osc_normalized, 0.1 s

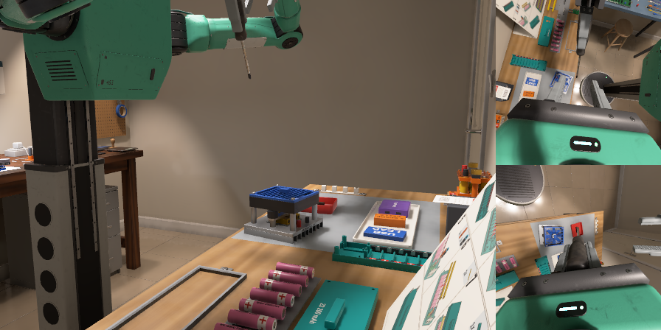R 452 -19 473, -9 58 -81, -11 80 59, 29. L 441 106 529, 2 -59 -81, -100 -5 1, 50. Base. Camera 877 -852 309, -43 89 -15, 90 44 -1

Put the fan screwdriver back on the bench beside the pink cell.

[-0.004, -0.024, 0.095, 0.073, 0.003, -0.064, 1.00, 0.010, -0.140, 0.013, -0.078, 0.000, -0.025, 0.10, 0.000, 0.000, 0.000]
